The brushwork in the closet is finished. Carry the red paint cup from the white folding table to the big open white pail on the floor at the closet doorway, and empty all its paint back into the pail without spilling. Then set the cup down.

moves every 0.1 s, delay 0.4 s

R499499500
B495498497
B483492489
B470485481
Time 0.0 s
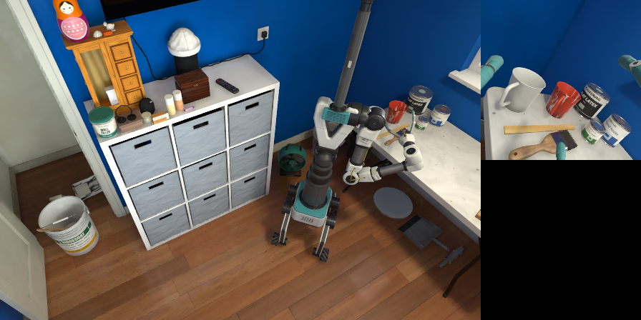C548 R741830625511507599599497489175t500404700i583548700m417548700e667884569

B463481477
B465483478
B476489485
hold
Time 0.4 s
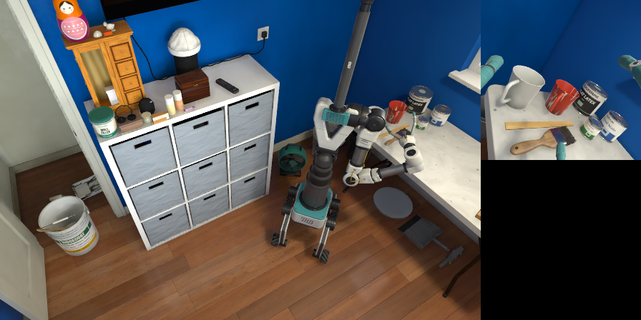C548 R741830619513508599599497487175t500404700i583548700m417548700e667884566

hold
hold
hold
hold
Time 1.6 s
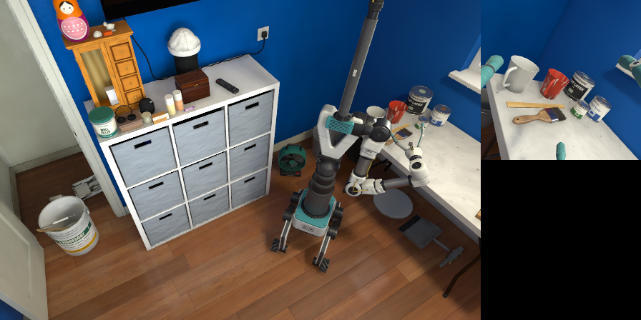C548 R744830598518507598598498482175t500404700i583548700m417548700e666884548

R505495514502497506500
R508494522503495510500e524504507
R510491530504493513500e532504511
R512489538504491516500e540504514
R512486545503490519500e546503515
R512483552502488522500e552501517
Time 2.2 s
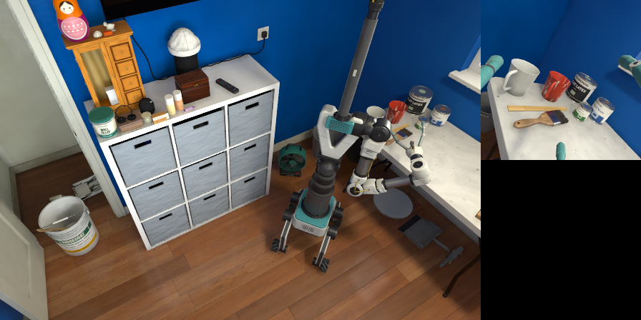C548 R745829601516506599599502484175t500404700i583548700m417548700e669884548

R510480559499487524500e558498519
R507478565496487526500e563494521
R503477570492487527500e566489522
R499477573489488528500e568484523
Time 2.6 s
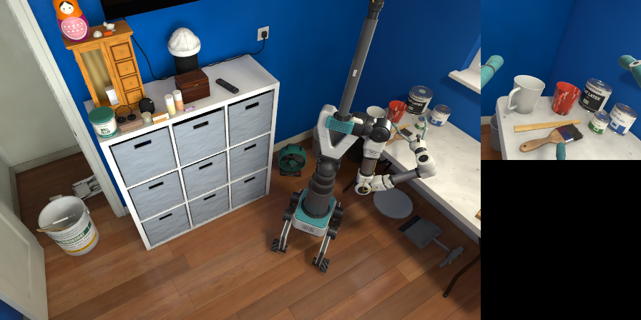C548 R749826614504504600598522495175t500404700i583548700m417548700e680885552

R495478574485489528500
R492481573481492527500
R490486571477496526500e569468521
R490491568474500524500e567463518
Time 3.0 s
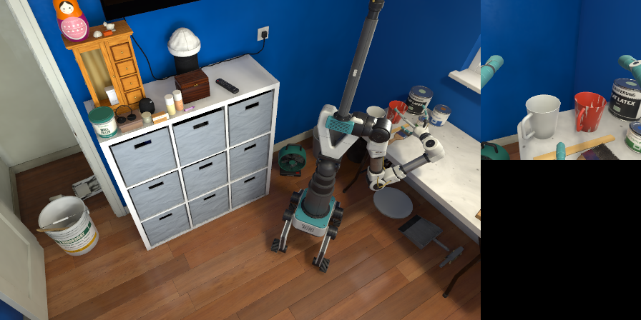C548 R750819636487507599586550508175t500404700i583548700m417548700e701884558

R491497563472504523500e564459515
R494503557471509521500e560455512
R498510550471514519500e554453509
R504516543472518516500e549452505
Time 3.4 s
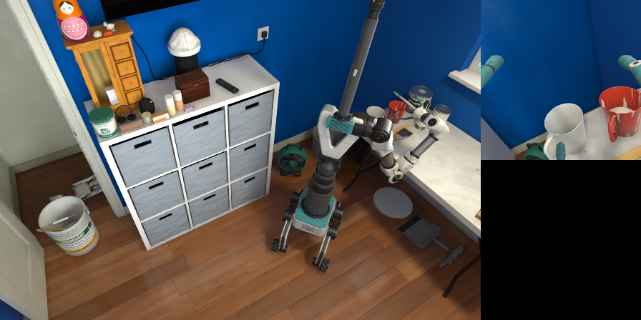C548 R748815657474519595568573504175t500404700i583548700m417548700e724876566

R511520535473522514500e544452501
R517523527475524512500e539453498
R523523519478526510500e534455495
R527524513481527507500e529459493
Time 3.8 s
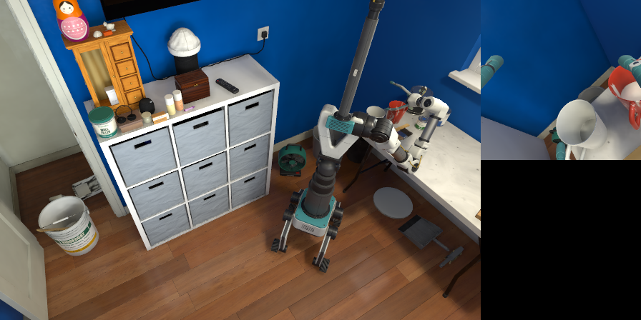C548 R747818678474545585544584469175t500404700i583548700m417548700e745861571

R530522507484526506500e524463491
R531520502487525504500e520467490
R530517499490522503500e516471490
R526513497492519502500e513475490
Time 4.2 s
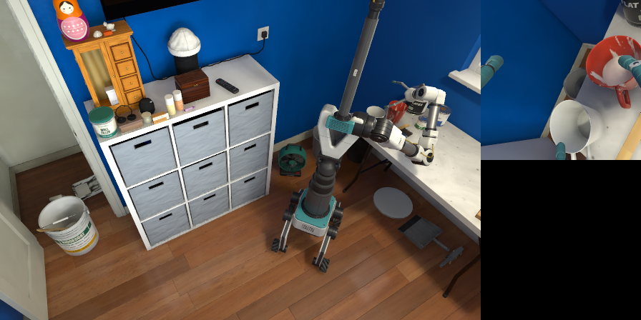C548 R754828687488565575520575437175t500404700i583548700m417548700e759845571

R521510496494515501500e509482492
R515506496496511501500e506488494
R508503497e503494496
R503501499499503500500
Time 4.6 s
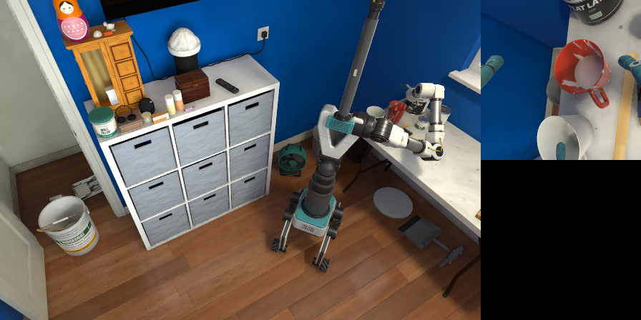C548 R764835687502575566499566425175t500404700i583548700m417548700e766834569

R500499499
hold
hold
hold
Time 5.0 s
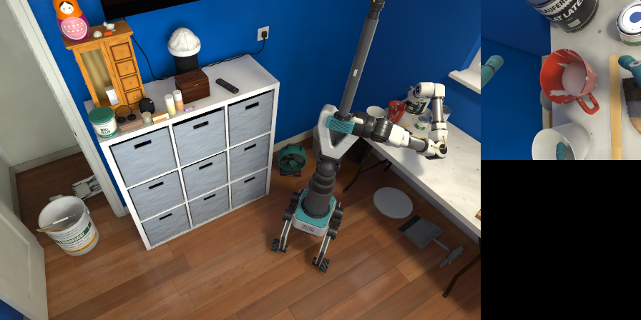C548 R771838686510579561487562422175t500404700i583548700m417548700e769828567

hold
R497497500
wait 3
R499506503t500501500i499500500m501500500
R499516507500499500500
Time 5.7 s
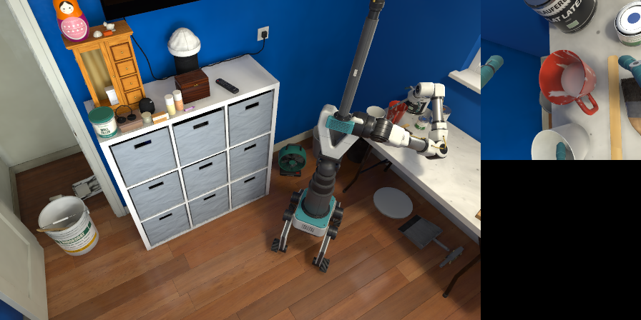C548 R771838686510579560486561422175t500404700i583548700m417548700e769828567

R500527513t500507502i491495503m509495503
R501534516500498500500t500502500i499499500m501499500
R501538518t500503501i496497501m504497501
R501539519501498499500t500511502i486492503m514492503
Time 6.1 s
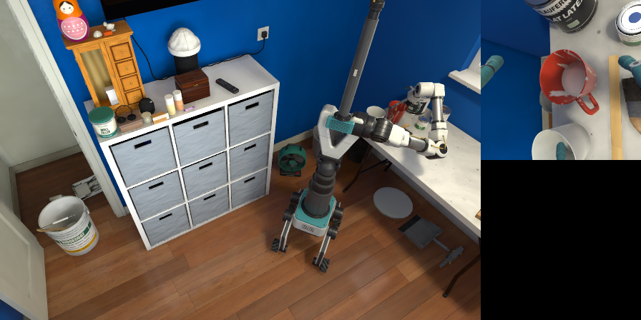C548 R771839686510579561487561422175t500404700i583548700m417548700e769828567

R501539519t500500499i501500500m499500500
R501539519t500508501i491495502m509495502
R500536518500499500500t500494498i509505497m491505497
R500533516t500496499i505503497m495503497
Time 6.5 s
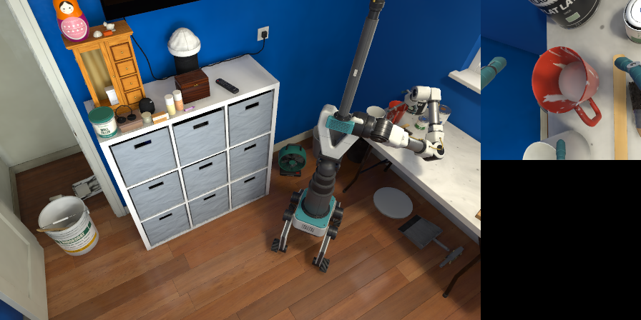C548 R771849691509579560488561422170t500408700i579546701m421546701e767832568

R500527513
R500521510
R500513506
hold
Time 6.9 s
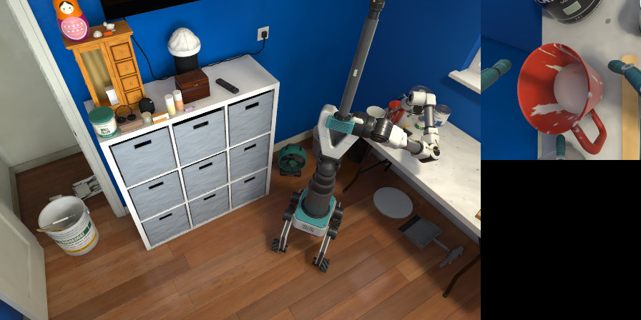C548 R772862697509579561489562422154t500415701i571541703m429541703e764838570

hold
hold
hold
Rt500506501i493496502m507496502
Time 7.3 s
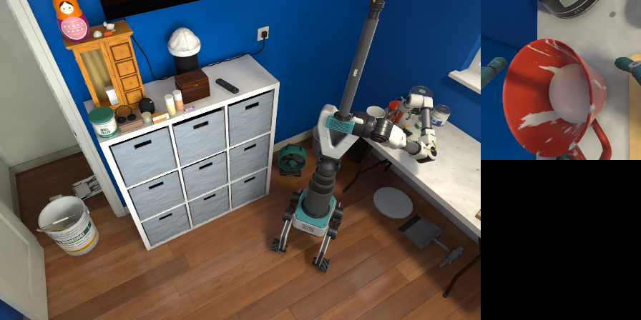C548 R773871701508579561489561422170t500409700i579545699m421545699e762841572

Ri486492504m514492504
Rt500506501i486492504m514492504
Rt500506500i486492503m514492503
Ri486492502m514492502
Ri486492502m514492502
Ri486492501m514492501
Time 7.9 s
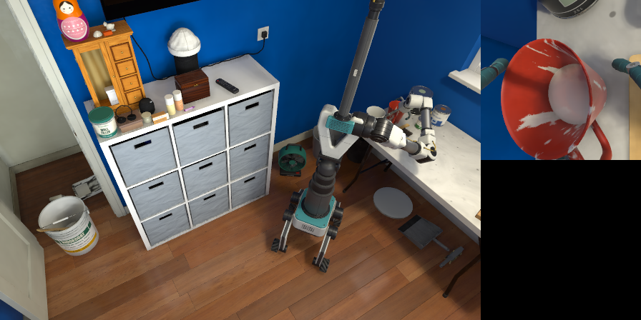C548 R773871701508579561489561422157t500413700i573542701m427542701e762841572

Rt500503501i487493501m511494500
Ri486493501m514493501
Rt500504501
Rt500505501
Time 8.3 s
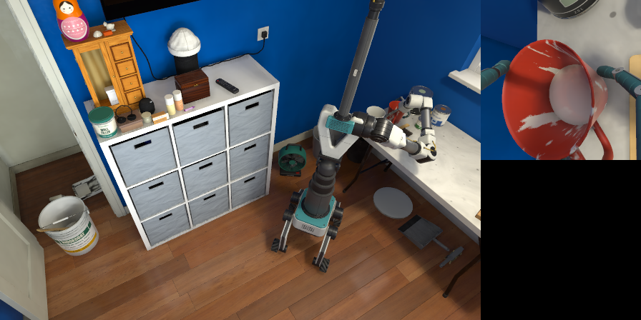C548 R773871702508579561489562422130t500416700i557533704m443533704e762841572

Ri487495500m513495500
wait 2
R498489500e499500502
R498478500e501497505
R498467500
R497459500
R496455501
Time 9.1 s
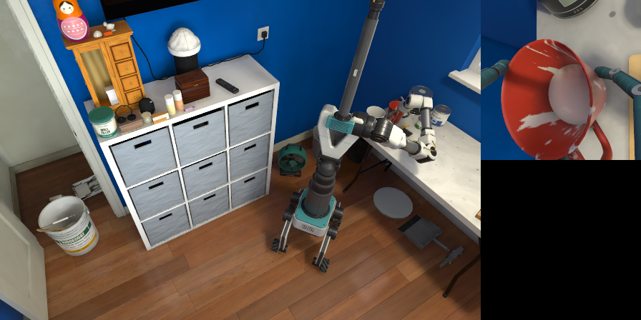C548 R773871701508579561489561422124t500416700i554530705m448529705e762841572

R494453502
R493450503
R491448503
R488444506
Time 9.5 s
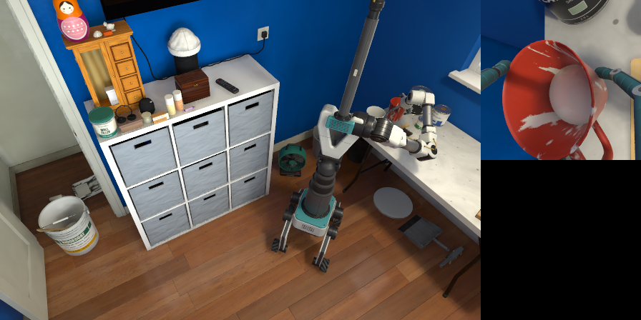C548 R773862702508579561489561422124t500417700i554531705m448530705e763839575

R482442511
R471448520500501500500e496484543
R459458529
R448473536500502500500
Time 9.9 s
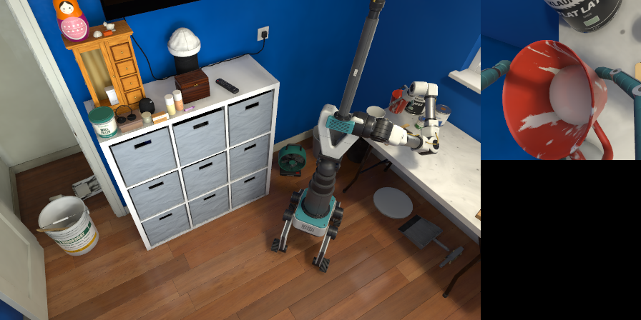C548 R771846703508579561489562422124t500417700i554531705m448530705e765833580

R443484541500502499500
R440492543501503499500
R440495543
R440497543501503500500e468499550
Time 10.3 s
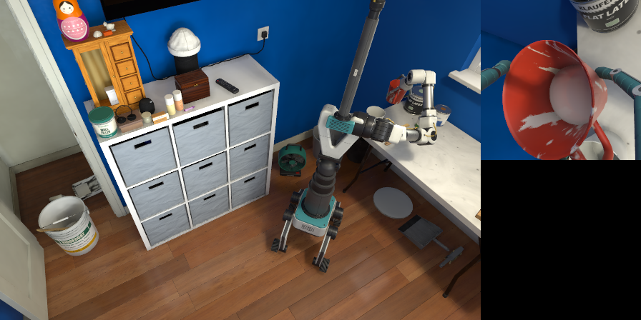C548 R762831710509579561488561422124t500417700i554531705m448530705e765827593

R440497543
R439497543500502500500e468490546
R440497543501502500500e471482542
R444496540501503500500
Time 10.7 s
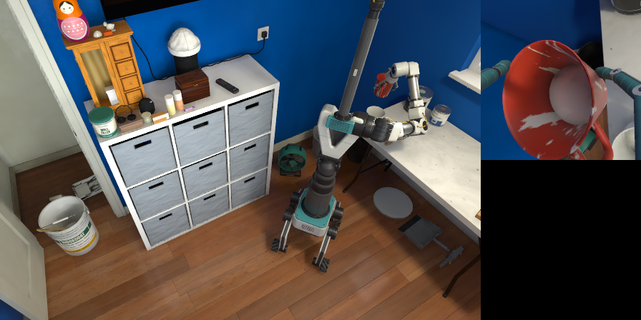C548 R743829725511579561487562422124t500417700i554531705m448530705e758825611

R449497536
R459497528e477485527
R469497521e486483518
R482497511501501499500e495487509
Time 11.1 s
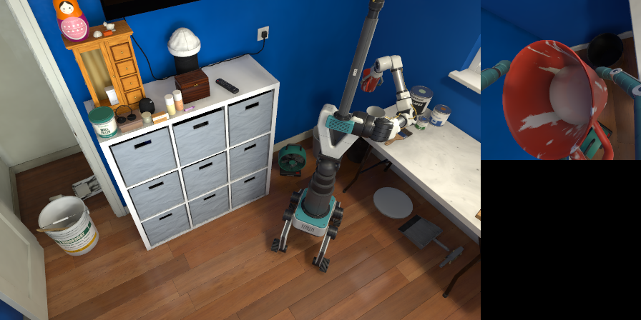C548 R726829738512579560485562423124t500417700i554531705m448530705e747822627

hold
hold
R499497499500500500500
hold
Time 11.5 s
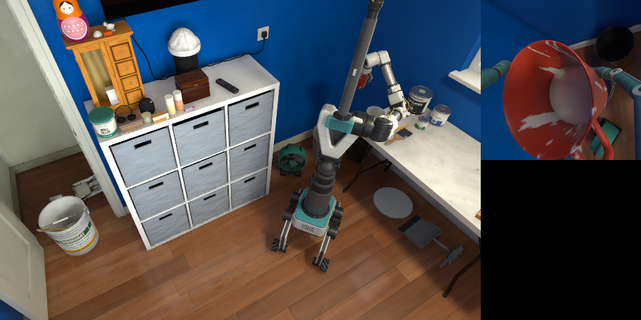C548 R712829749513579560483562423124t500417700i554531705m448530705e739816638

hold
B499500500
B496501500
B491503501
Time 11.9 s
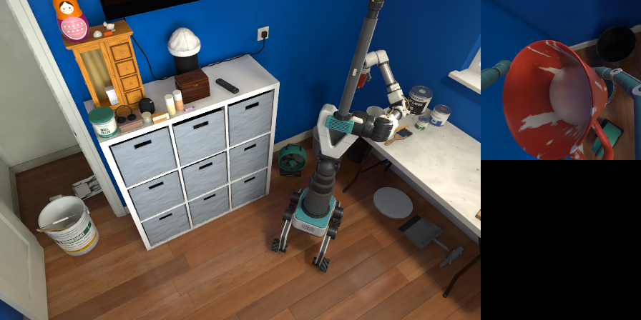C548 R710829751514578561483562424124t500417700i554531705m448530705e739815639

B486504501
R496497499 B481505501
B476507501
B472508502
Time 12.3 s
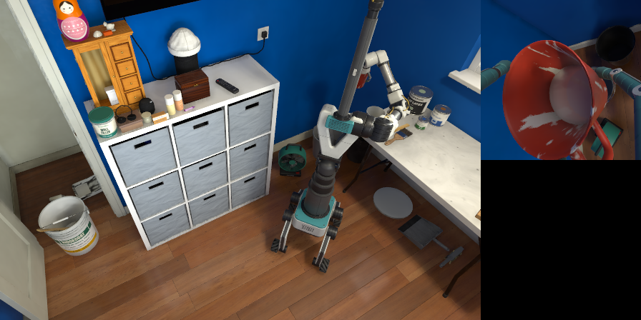C548 R710829750514578560483562423124t500417700i554531705m448530705e738814638

B467509502
B463510502
B459511503
B455512503
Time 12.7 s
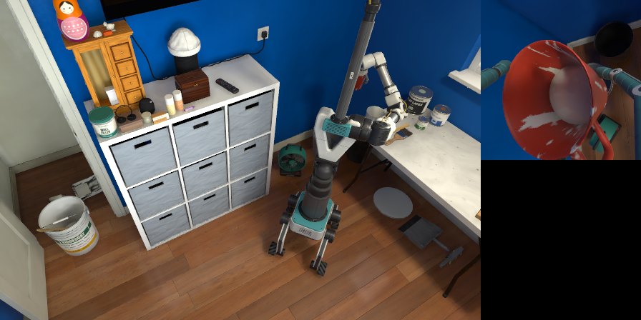C548 R704829744514578560483562423124t500417700i554531705m448530705e733814633

B451514503
B448515503
B445515504
B441516504
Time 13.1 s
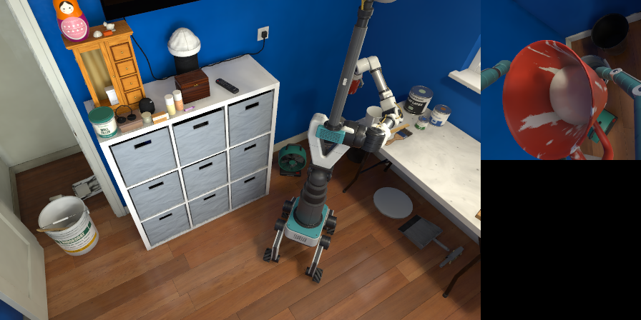C548 R690829731513578561484562423124t500417700i554531705m448530705e722814621

B438517504
B436518504
B434518505
B432519505
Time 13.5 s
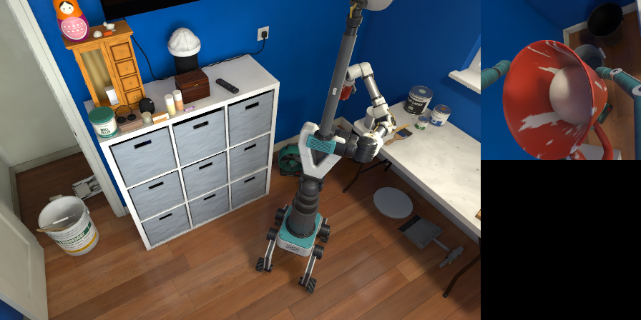C548 R673829714513578561484562423124t500417700i554531705m448530705e706814605

B430519504
B429520504
B428520505
B428520505
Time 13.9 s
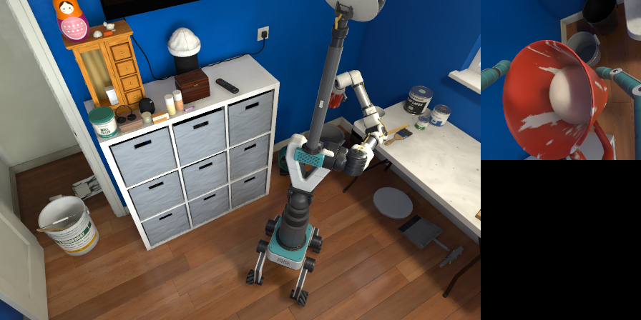C548 R653829692512578561485562423124t500417700i554531705m448530705e688814584

B427520505
B427520505
B427520505
B428520504
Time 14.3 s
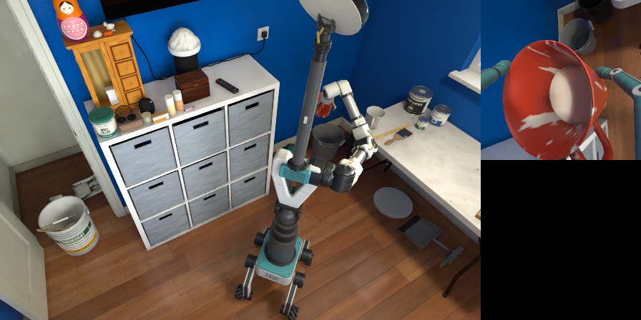C548 R630829668511578561487562423124t500417700i554531705m448530705e667814560

B428520504
B430519505
B432519505
B434518504
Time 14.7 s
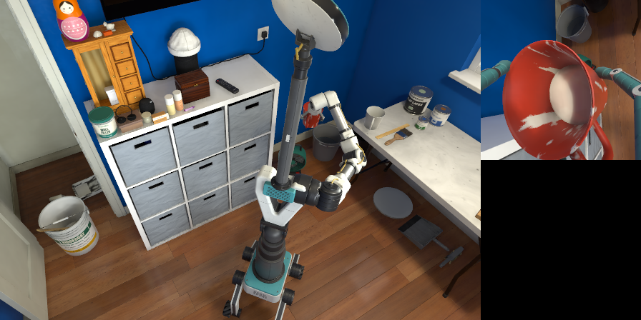C548 R611829646510578561488562423124t500417700i554531705m448530705e646814536

B435518504
B438517504
B441516504
B444515504
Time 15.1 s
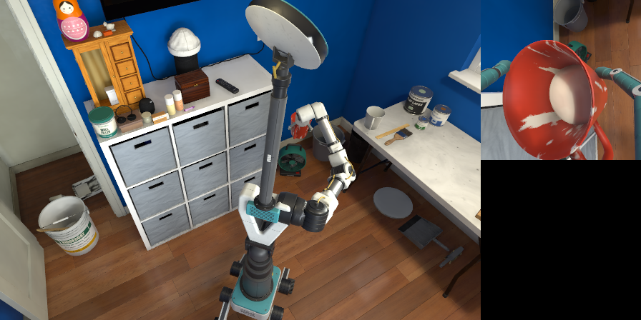C548 R587829619509578561489562422124t500417700i554531705m448530705e626814512

B447515504
B450514503
B454513503
B458511503
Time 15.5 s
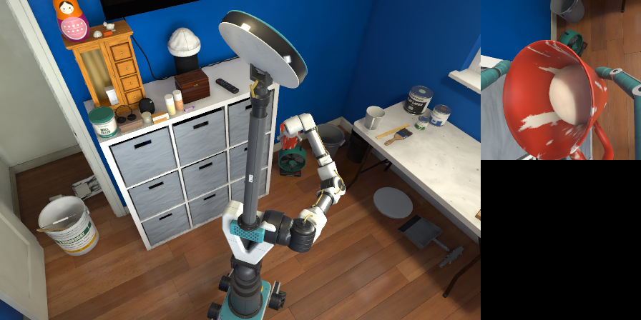C548 R569829597509578561490562422124t500417700i554531705m448530705e609814491

B463510502
B467509502
B471508502
B475507502
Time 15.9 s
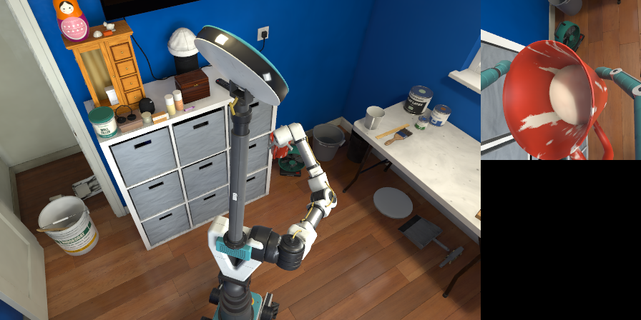C548 R554829580508578562490562422124t500417700i554531705m448530705e595814473

B480506501
B485505501
B490503500
B495501500
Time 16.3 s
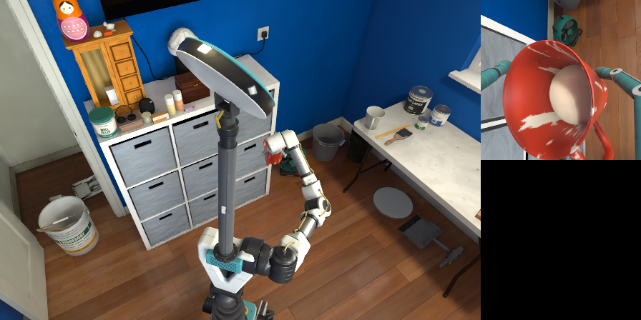C548 R546829570508578562491562422124t500417700i554531705m448530705e586815461

B498501501
B496505503
B491511505
B485518508
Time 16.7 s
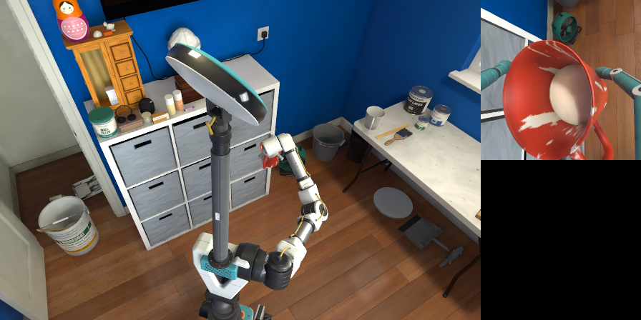C548 R541829564508578562491562422124t500417700i554531705m448530705e582815456

B481523511
B476528513
B472533516
B468537518
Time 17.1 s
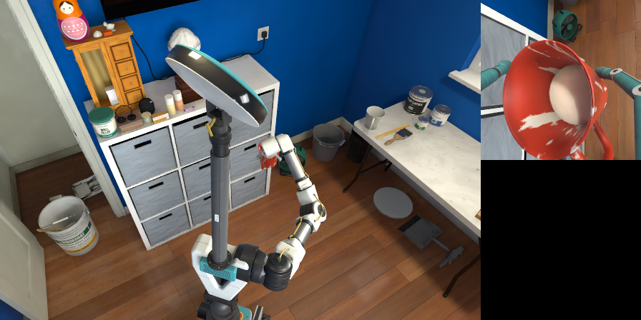C548 R537829563507578562492562422124t500417700i554531705m448530705e579814455

B464540520
B460544522
B458547523
B456550524
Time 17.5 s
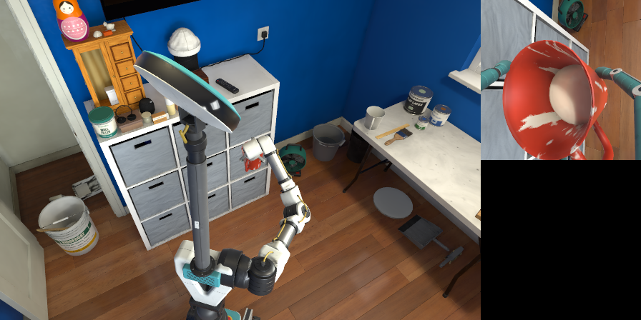C548 R512829559504578562495562422124t500417700i554531705m448530705e561814454

B454552526
R499497498 B452554527
B452554527
B452554527
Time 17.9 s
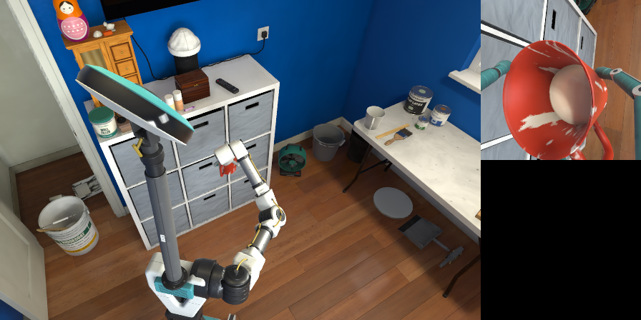C548 R481829552501578562500562422124t500417700i554531705m448530705e533814449

B452554526
B453553526
B455551525
B457548524
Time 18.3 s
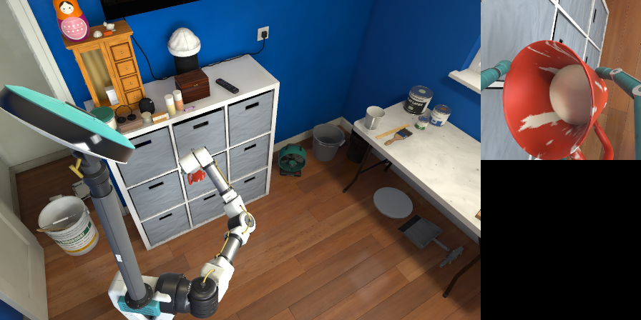C548 R439829539496578562506562422124t500417700i554531705m448530705e499814441

B460546523
B463543521
B466539519
B469535517
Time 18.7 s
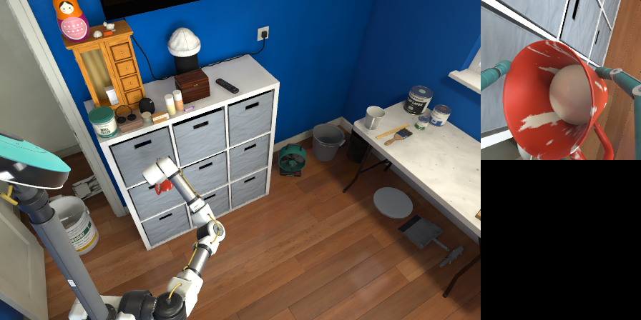C548 R395829521491578561513562423124t500417700i554531705m448530705e467814430

B474530515
B478525512
B483519510
B488514507
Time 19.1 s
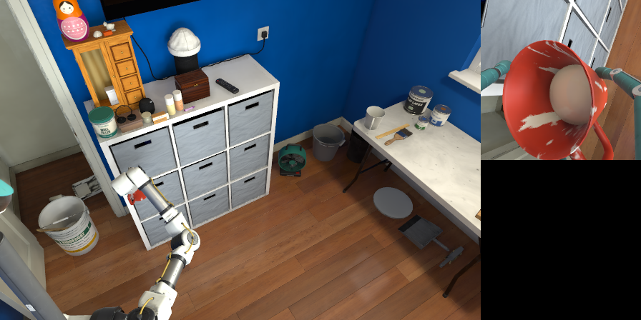C548 R364829506487578561518562424124t500417700i554531705m448530705e441814419

B493508504
hold
hold
hold
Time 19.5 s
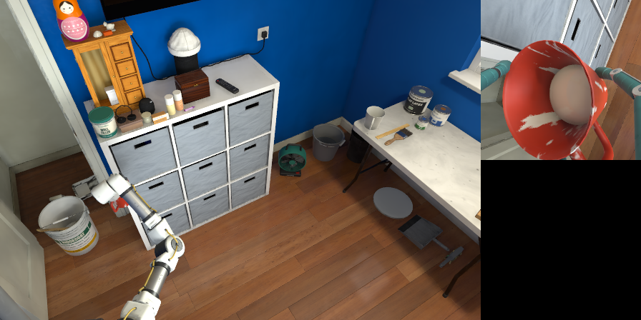C548 R349829498485578560520562424124t500417700i554531705m448530705e426815411

hold
hold
hold
hold
